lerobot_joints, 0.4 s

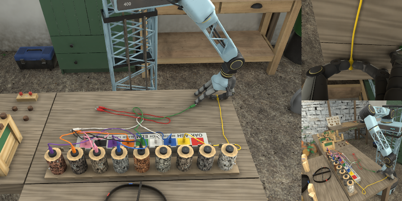R joints -2 77 38 102 109 -40 8, 532 318 803, -14 -4 -99, -24 -97 8, 4, tips 0 -16 156, 30 112 166, 0 11 159, -30 104 173. Torso joints 722. Camera 1418 -291 1751, -70 19 -69, 28 96 -1
{"j1.pos": -2.0, "j2.pos": 77.1, "j3.pos": 38.3, "j4.pos": 101.9, "j5.pos": 109.1, "j6.pos": -40.0, "j7.pos": 8.4, "grip.pos": 2, "thumb_x.pos": 0.0, "thumb_y.pos": -16.4, "thumb_z.pos": 156.3, "index_x.pos": 30.3, "index_y.pos": 112.1, "index_z.pos": 166.4, "middle_x.pos": 0.0, "middle_y.pos": 10.6, "middle_z.pos": 159.2, "ring_x.pos": -30.3, "ring_y.pos": 104.1, "ring_z.pos": 172.8, "t1.pos": 722.0}

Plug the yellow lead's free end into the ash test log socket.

{"j1.pos": -0.8, "j2.pos": 74.4, "j3.pos": 39.8, "j4.pos": 104.2, "j5.pos": 110.5, "j6.pos": -40.6, "j7.pos": 7.9, "grip.pos": 0, "thumb_x.pos": 0.0, "thumb_y.pos": 1.3, "thumb_z.pos": 145.2, "index_x.pos": 30.3, "index_y.pos": 101.3, "index_z.pos": 173.2, "middle_x.pos": 0.0, "middle_y.pos": -18.7, "middle_z.pos": 137.6, "ring_x.pos": -30.3, "ring_y.pos": 108.0, "ring_z.pos": 170.0, "t1.pos": 722.7}
